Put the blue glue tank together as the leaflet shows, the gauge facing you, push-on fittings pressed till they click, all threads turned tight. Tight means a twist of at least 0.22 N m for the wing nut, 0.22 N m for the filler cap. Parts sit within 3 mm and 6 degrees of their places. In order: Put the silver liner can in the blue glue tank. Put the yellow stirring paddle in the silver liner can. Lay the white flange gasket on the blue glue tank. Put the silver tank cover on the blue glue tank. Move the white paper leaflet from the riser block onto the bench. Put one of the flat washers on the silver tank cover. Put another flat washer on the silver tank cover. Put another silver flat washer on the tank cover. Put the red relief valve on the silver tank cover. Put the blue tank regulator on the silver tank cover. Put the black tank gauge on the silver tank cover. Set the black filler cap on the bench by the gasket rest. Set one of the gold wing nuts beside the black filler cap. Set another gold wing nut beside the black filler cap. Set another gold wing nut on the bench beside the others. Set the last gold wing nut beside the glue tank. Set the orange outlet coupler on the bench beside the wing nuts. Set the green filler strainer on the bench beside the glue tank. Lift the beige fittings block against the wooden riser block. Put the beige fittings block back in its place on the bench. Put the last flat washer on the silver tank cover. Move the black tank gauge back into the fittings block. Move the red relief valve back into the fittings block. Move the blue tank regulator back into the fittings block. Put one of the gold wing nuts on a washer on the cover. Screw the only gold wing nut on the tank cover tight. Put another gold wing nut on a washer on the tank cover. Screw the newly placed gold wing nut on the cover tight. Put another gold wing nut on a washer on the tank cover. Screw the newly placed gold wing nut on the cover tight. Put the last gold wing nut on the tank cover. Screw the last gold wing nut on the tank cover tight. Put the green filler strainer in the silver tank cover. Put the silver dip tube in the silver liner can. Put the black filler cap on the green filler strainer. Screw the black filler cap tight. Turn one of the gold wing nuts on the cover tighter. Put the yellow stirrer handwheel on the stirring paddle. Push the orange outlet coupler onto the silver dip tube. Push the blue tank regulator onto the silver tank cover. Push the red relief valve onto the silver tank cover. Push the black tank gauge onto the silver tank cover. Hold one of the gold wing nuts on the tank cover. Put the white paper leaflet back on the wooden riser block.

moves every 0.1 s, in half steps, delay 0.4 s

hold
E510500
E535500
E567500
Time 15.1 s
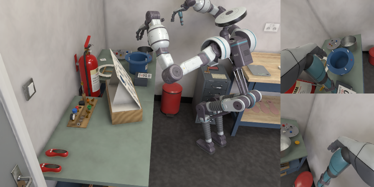C535 R599658810500600500443500582119t521486652i530630654m506630655e712642838 L515662685500600500557500418119t521514652i530370654m506370654e562686588

E591500
E595500
E575500
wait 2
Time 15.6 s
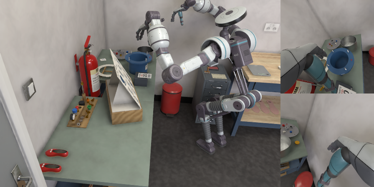C535 R599658810500600500443500582119t521486652i530630654m506630655e712642838 L515662685500600500557500418119t521514652i530370654m506370654e562686588

hold
hold
hold
hold
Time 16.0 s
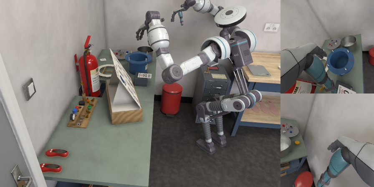C535 R599658810500600500443500582119t521486652i530630654m506630655e712642838 L515662685500600500557500418119t521514652i530370654m506370654e562686588

hold
R500496500 L500496500
R501484498e501486498 L501484498e493500510
R501466498e503470495 L501468498e488492517
R501450498e503458493 L502452501502500501500e485480519
R503450499e502460492 L502454501e487474518
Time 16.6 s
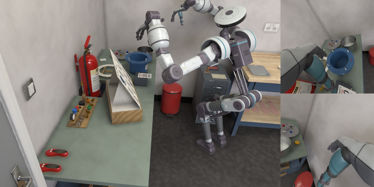C535 R599658810500600500443500582119t521486652i530630654m506630655e712642838 L515662685500600500557500418119t521514652i530370654m506370654e562686588

R501448498502500501500e502456492 L499450502e490466513
R500460500e503460495 L500460500e494466508
R500460500e503460495 L500460500e495466506
R500460500e504458495 L500458500e495466506
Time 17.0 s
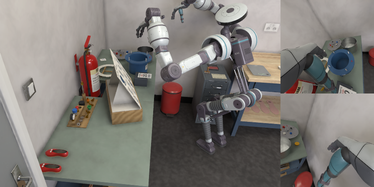C535 R600650810500600500443500582119t521486652i530630654m506630655e713636837 L515654685500600501557501418119t521514652i530370654m506370654e560684591

R500454500e503454493 L499454502e494462508
R500458500e503458495 L499458502e495464506
R499460502e503458495 L499460502e497466507
R497466501e504460495 L499464502e497468507
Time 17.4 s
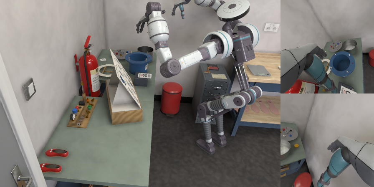C535 R600641810500600501443499582119t521486652i530630654m506630655e713628835 L515645685500600501557501418119t521514652i530370654m506370654e558677593

R497474501e506464496 L499472502e498476508
R499490502498500499500 L499488502e495492511
R499500502e502496501 L499498502e496502509
hold
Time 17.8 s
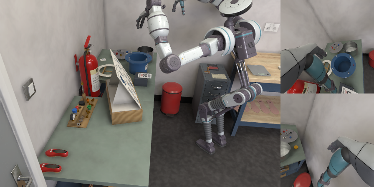C535 R600632810500600501443499582119t521486652i530630654m506630655e714619834 L515636685500600501557501418119t521514652i530370654m506370654e557669595

hold
hold
hold
hold
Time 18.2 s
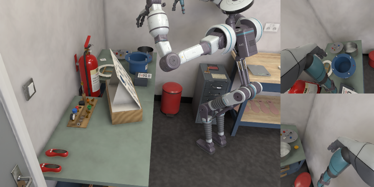C535 R600631810500600500443500582119t521486652i530630654m506630655e714615834 L515634685500600501557500418119t521514652i530370654m506370654e556667596

R496502498499500502500
R494504495497500503500
R491506491493500506500e504502502
R489508486490498508500e505504503
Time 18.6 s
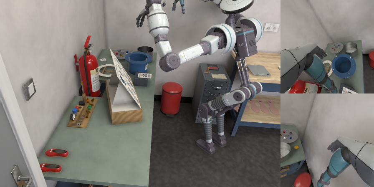C535 R599630810500600500443500582119t521486652i530630654m506630655e714614834 L515634685500600501557500418119t521514652i530370654m506370654e556667597

R484510482487498509500e505504503
R481514480483500512500e503510503
R478514477481500513500e506512505
R476514471475500515500e508514506
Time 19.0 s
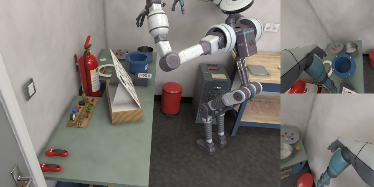C535 R598631809498600498443501582119t521486652i530630654m506630655e714615834 L514634685500600501557501418119t521514652i530370654m506370654e556667597

R474514466472500518500e511510505
R473514463469502519500e510516507
R473512459465502519500e512518508
R473508454460504519500e510518507
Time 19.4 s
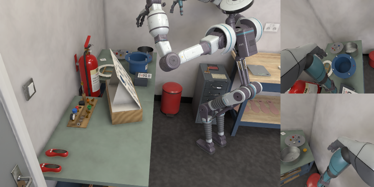C535 R593634803489598485442506581119t521486652i530630654m506630655e715617835 L514634685500600501557501418119t521514652i530370654m506370654e556667597

R472506452458506520500e512520508
R472500450453506520500e516518508
R472496450449508521500e518520508
R474488451444510521500e517528510
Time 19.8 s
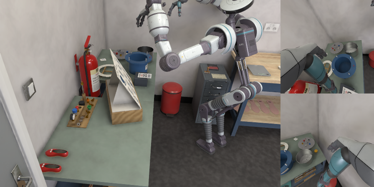C535 R587636794477590463441517579119t521486652i530630654m506630655e717619836 L515634685500600501557501418119t521514652i530370654m506370654e556667597

R476480452440510521500e520524509
R478474457436512519500e522528510
R479472464431514517500e522532510
R481460469426514517500e523530508
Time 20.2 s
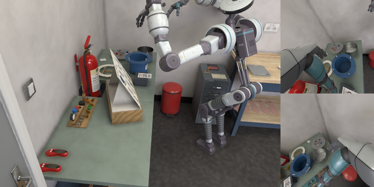C535 R582636784465573441442532575119t521486652i530630654m506630655e720623837 L514634685500600501557500418119t521514652i530370654m506370654e556667597

R485458480425514514500e522528510
R488452492422516512500e523530508
R490450507418518511500e521532507
R491448520416518510500e525528507
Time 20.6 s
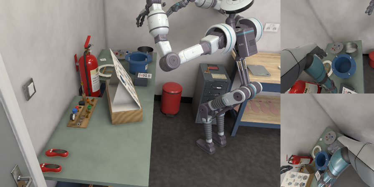C535 R576628773451531419442558557119t521486652i530630654m506630655e723628839 L515634685500600501557501418119t521514652i530370654m506370654e556667597

R493450534413518508500e523528506
R496450547408518508500e522530506
R497462556403516506500e515534505
R492460556398512502500e501534503
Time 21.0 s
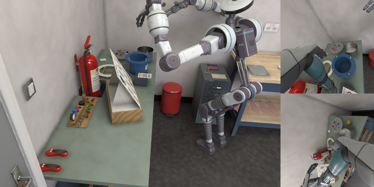C535 R573616772441481422441576526119t521486652i530630654m506630655e727633840 L515634685500600501557501418119t521514652i530370654m506370654e556667597

R484472550398506497500
R478480538401502494500
R472486533407502492500e470522497
R468492532409500491500e462526496
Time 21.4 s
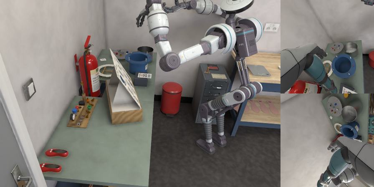C535 R572605782435441452438578487119t521486652i530630654m506630654e731639841 L515634685500600501557501418119t521514652i530370654m506370654e556667597

R464500534408502489500e459528494
R463506533407502488500e455524493
R461510528407502486500e451520491
R460526521408502484500e450524490
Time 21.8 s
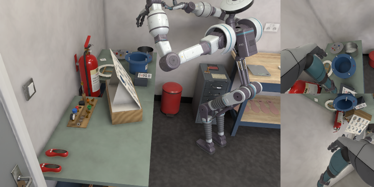C535 R567599793432427502440554441119t521486652i530630654m506630654e727644841 L514634685500600501557501418119t521514652i530370654m506370654e556667597

R463534514411504483500e449524487
R466546507414504481500e449522486
R469556497418504478500
R474562490420504477500
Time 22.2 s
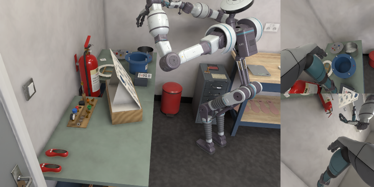C535 R558602803426454549442506419119t521486652i530630654m506630654e718649840 L515634685500600501557500418119t521514652i530370654m506370654e556667597

R479566484423506476500
R485570484425508472500
R491570491426512470500
R500566504428520469500e471500491
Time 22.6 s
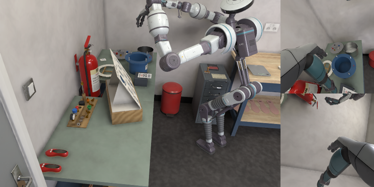C535 R552612805424495565439471426119t521486652i530630654m506630654e708654837 L515634685500600501557501418119t521514652i530370654m506370654e556667596

R509566515434526467500e477490494
R517558525440528468500e485482495
R522548523445530471500e487480494
R526544521450530470500e489482495
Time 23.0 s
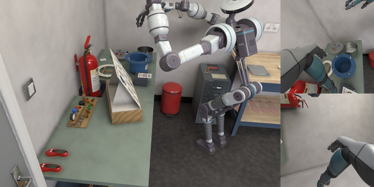C535 R549631802434549557425449457119t521486652i530630654m506630654e700657834 L514634685500600501557501418119t521514652i530370654m506370654e556667597

R528540515455530473500e488484497
R529534513461528475500e490484498
R529528509465526475500e491484496
R529518504469524477500e489482495
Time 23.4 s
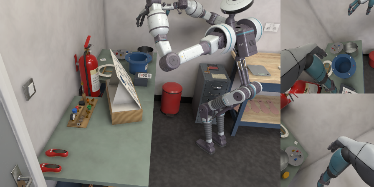C535 R554644805458582539410457495119t521486652i530630654m506630654e696655833 L515634685500600501557501418119t521514652i530370654m506370654e556667597

R529518500474522479500e491486496
R525518498477520483500e495490497
R521508498481516485500
R519510498483514485500
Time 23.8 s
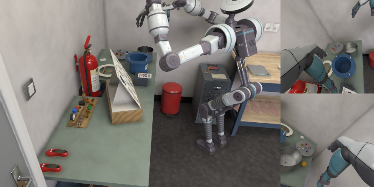C535 R561651807480596520406476522119t521486652i530630654m506630654e694652832 L514634685500600501557501418119t521514652i530370654m506370654e556667597

R516508499488512488500
R513504500491508491500
R509502500494506495500
R505502498495504496500
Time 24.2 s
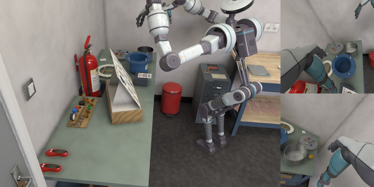C535 R567654806494600507408492537119t521486652i530630654m506630654e693650832 L515634685500600501557501418119t521514652i530370654m506370654e556667597

hold
R500500500
hold
hold
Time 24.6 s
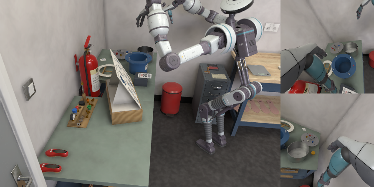C535 R569655805499600500410499543119t521486652i530630654m506630654e692649831 L515634685500600501557501418119t521514652i530370654m506370654e556667597

R508474497
R522452490e509468504
R554454474e529472513
R579478462
R582492461
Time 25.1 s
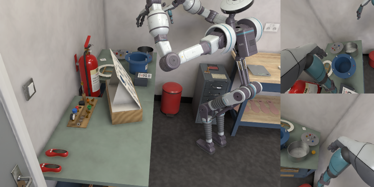C535 R570655805500600500410500544119t521486652i530630654m506630654e692649831 L515634685500600501557501418119t521514652i530370654m506370654e556667597

R564496470
R536502484
hold
hold
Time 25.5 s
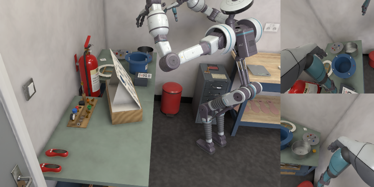C535 R581648800500600500410500544119t521486652i530630654m506630654e697645834 L514634685500600501557501418119t521514652i530370654m506370654e556667597

hold
hold
B501502504
B503507512
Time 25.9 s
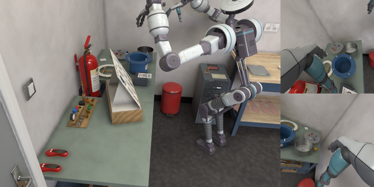C535 R588648797500600500410500544119t521486652i530630654m506630654e702646835 L515634685500600501557501418119t521514652i530370654m506370654e556667597

B505513522
B508518531
B510523539
B511527546
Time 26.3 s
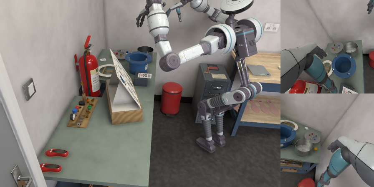C535 R587648796500600500410500543119t521486652i530630654m506630654e701646835 L515634684500600501558501418119t521514652i530370654m506370654e556667596

B512531553
B513534559
B514537563
B515539566
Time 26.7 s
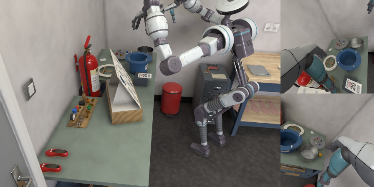C535 R568648782500600500406500534119t521486652i530630654m506630654e681646833 L506634664500600501565501424119t521514652i530370654m506370654e556667583

B516541568
B516541569
B515540568
B514539566
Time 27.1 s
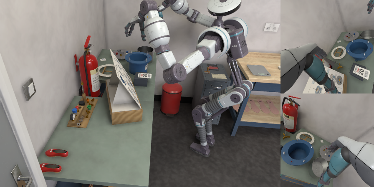C535 R537648753500600500402500518119t521486652i530630654m506630654e642646822 L496634626500600501577501436119t521514652i530370654m506370654e559667555

B514537563
B513534559
B512531553
B511527546
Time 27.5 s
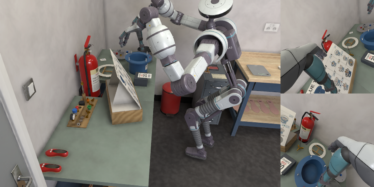C535 R508648713501600500400501498119t521486652i530630654m506630654e598646801 L492634580500600501588501452119t521514652i530370654m506370654e568667523

B510523539
B507518531
B505513523
B503507513
